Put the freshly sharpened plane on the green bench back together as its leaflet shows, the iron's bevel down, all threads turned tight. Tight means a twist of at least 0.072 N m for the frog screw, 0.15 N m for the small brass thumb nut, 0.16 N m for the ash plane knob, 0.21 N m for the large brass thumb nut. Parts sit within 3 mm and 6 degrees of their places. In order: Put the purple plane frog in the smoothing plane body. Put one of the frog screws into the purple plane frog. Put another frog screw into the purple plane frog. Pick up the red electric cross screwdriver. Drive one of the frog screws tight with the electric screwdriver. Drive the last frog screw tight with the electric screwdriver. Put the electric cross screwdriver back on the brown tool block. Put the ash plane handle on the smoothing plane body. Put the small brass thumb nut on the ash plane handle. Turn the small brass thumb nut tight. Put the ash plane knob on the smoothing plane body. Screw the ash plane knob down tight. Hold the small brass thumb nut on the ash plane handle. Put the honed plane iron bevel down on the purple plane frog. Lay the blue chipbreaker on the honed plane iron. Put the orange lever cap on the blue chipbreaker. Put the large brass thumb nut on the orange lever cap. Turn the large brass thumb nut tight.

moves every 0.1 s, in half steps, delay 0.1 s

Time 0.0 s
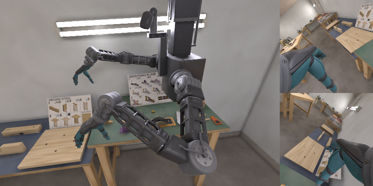C529 R395590458500600501401501489096t515488623i521606624m504606625r487607622e464568536 L442613348499600500599501512096t515512623i521394624m504394625r487393622e542604315

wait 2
R501500494497500500500
R503500488492502499500
R506500478485504496500e500496500
R507500470481506494500e499494496
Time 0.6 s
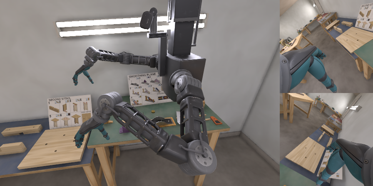C529 R396590456501600497401501490096t515488623i521606624m504606625r487607622e464568536 L442613348499600500599501512096t515512623i521394624m504394625r487393622e542604315

R510498460475508494500e498494494
R513498450470508490500e499498496
R517494442463510488500e498496494
R519494436460514483500e497498490
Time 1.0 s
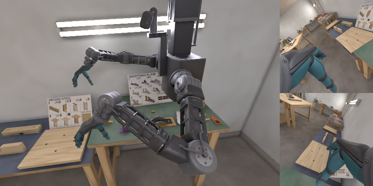C529 R398589447506597479400505495096t515488623i521606624m504606625r487607622e464567535 L442613348499600500599501512096t515512623i521394624m504394625r487393622e542604315

R523488430454516479500e497496490
R523482425449518476500e497494490
R527476422446520471500e498492491
R530470420442522463500e500492493
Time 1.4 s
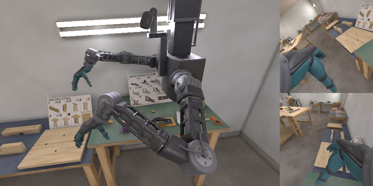C529 R403586431515584447402520503096t515488623i521606624m504606625r487607622e464567533 L442613348499600500599501512096t515512623i521394624m504394625r487393622e542604315

R531466422440526457500e498494491
R529458423438528451500e498496491
R529452426438530444500e498492487
R524446429437530437500e499494488
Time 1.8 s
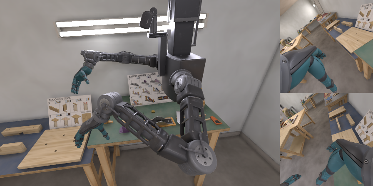C529 R409578414523548416414551505096t515488623i521606624m504606625r487607622e463565531 L442613348499600500599501512096t515512623i521394624m504394625r487393622e542604315

R521440434435532431500e498494487
R517440440436532425500e499492488
R511440449439532419500e499494488
R503438458439530413500e498490484
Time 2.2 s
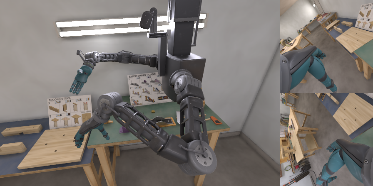C529 R413564400513497401448585491096t515488623i521606624m504606625r487607622e463563528 L442613348499600500599501512096t515512623i521394624m504394625r487393622e542604315

R495442464440530407500e499490486
R488448471439528403500e498492484
R483452478441526402500e498492484
R475460484441524399500e499492486
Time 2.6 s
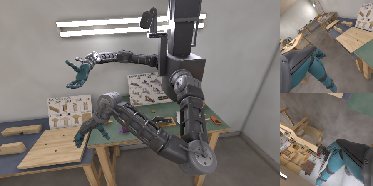C529 R410551394477459412504590457096t515488623i521606624m504606625r487607622e463561525 L442613348499600500599501512096t515512623i521394624m504394625r487393622e542604315

R473466488443522398500e500492487
R470476493446520398500
R468484497444518399500
R466492501444518402500
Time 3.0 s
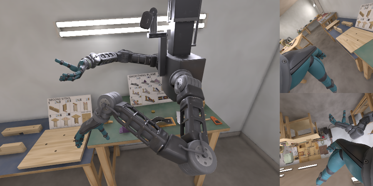C529 R403544392434462436546547425096t515488623i521606624m504606625r487607622e462560522 L442613348499600500599501512096t515512623i521394624m504394625r487393622e542604315

R467498502445518404500
R468502504446516408500e501486484
R469510506447516413500e502490489
R470514507446516418500e500492487
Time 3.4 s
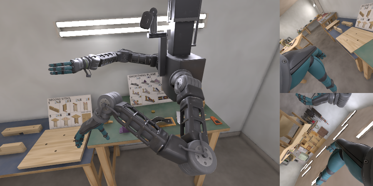C529 R395546394411494455545482413096t515488623i521606624m504606625r487607622e463558519 L442613348499600500599501512096t515512623i521394624m504394625r487393622e542604315

R473516510448516421500e501492492
R476518511449516429500e500490487
R477520510452518433500e502492489
R480522510455518441500e502494489
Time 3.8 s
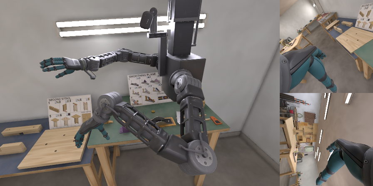C529 R389550396412527462512435425096t515488623i521606624m504606625r487607622e463556517 L442613348499600500599501512096t515512623i521394624m504394625r487393622e542604315

R481520512457516447500e501494492
R482520513461516452500e501494492
R486518511466516458500e501494492
R489516508471514464500e500496490
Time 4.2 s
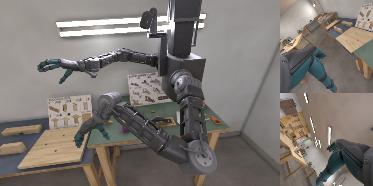C529 R386555398421548461477418447096t515488623i521606624m504606625r487607622e463555515 L442613348499600500599501512096t515512623i521394624m504394625r487393622e542604315

R492514509473514470500e501496494
R492512509476512475500e501496494
R495512506483510480500e502498499
R495508506488506487500e499498496
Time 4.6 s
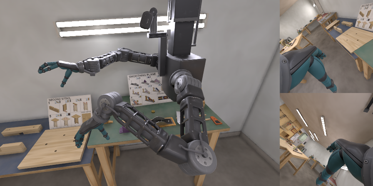C529 R385558400428556458456417465096t515488623i521606624m504606625r487607622e463554514 L442613348499600500599501512096t515512623i521394624m504394625r487393622e542604315

R498506504494504492500
R498502501498502497500
R500500500
hold
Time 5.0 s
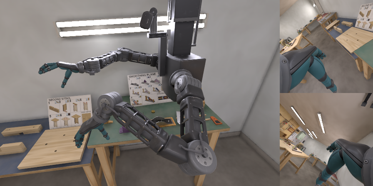C529 R384559400430557457451418470096t515488623i521606624m504606625r487607622e463554514 L442613348499600500599501512096t515512623i521394624m504394625r487393622e542604315

hold
hold
Re493532500
Re487566500
Re488580497
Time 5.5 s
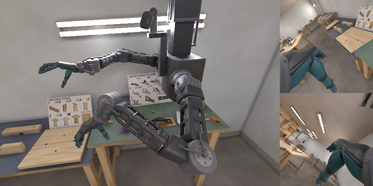C529 R384559400430557457451418470096t515488623i521606624m504606625r487607622e463556514 L442613348499600500599501512096t515512623i521394624m504394625r487393622e542604315

Re492574493
R498500501e495574486
Re500576483
R498504501e503578478
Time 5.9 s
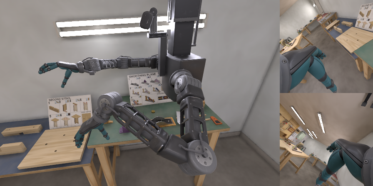C529 R384559400430558457451418470096t515488623i521606624m504606625r487607622e461571512 L442613348499600500599501512096t515512623i521394624m504394625r487393622e542604315

Re506574468
Re511574464
Re514568459
Re517564457
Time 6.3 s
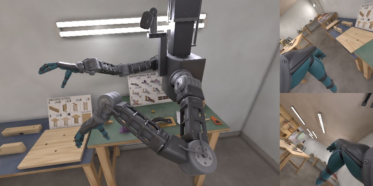C529 R384559400430557457451418470096t515488623i521606624m504606625r487607622e462586507 L442613348499600500599501512096t515512623i521394624m504394625r487393622e542604315

R500502500e522562453
Re524556452
hold
R498500501e508514484
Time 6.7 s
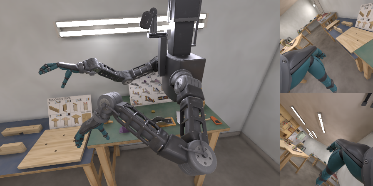C529 R384559400430557457451418470096t515488623i521606624m504606625r487607622e466598498 L442613348499600500599501512096t515512623i521394624m504394625r487393622e542604315

hold
hold
hold
hold
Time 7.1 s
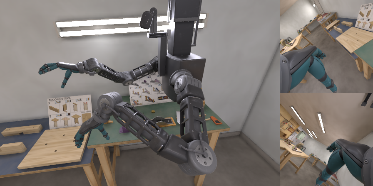C529 R384559400430557457451418470096t515488623i521606624m504606625r487607622e467600496 L442613348499600500599501512096t515512623i521394624m504394625r487393622e542604315

R500496500 L500496500
R502490499e500488500 L500490500e500490500
R502480499e500478500 L500480500e500478500
R500468500e500466500 L500468500e500468500
R498460501e499460498 L500460500e500460500
